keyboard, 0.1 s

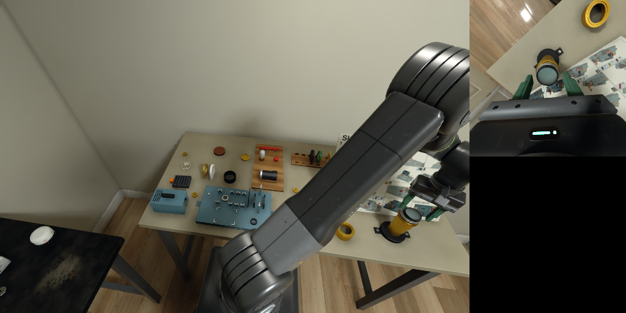R 575 596 356, 1 100 -1, -77 1 64, 61. Base. Camera 751, 0 70 71, 100 0 0

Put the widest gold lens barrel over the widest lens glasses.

> a4 r9 q4 z16
